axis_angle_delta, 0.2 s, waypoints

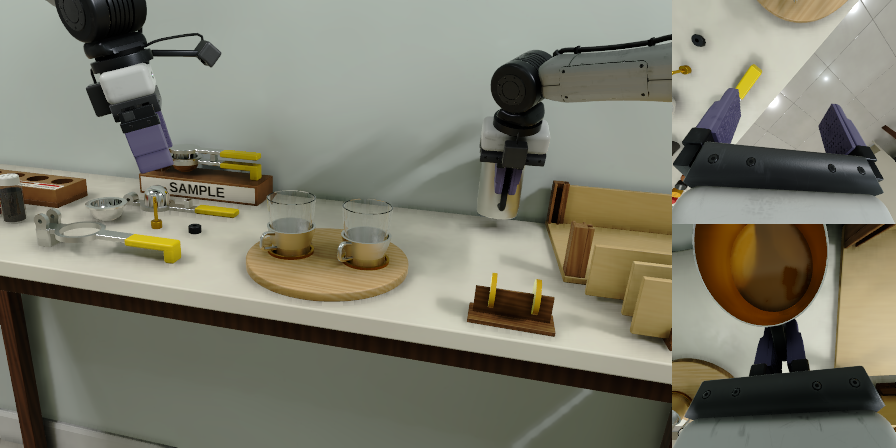R 323 -185 101, 34 2 -94, 6 -100 0, 10. L 19 255 175, 13 -23 -97, -86 -51 0, 94. Base. Camera -586 -129 331, 91 22 -34, 25 -97 4

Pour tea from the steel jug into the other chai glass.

right position: -2.3 1.2 4.0; rotation: 0.03 -0.66 0.75 0.6; gripper: 0.0
left position: 0.0 0.0 0.0
base: 0.0 0.0 0.0
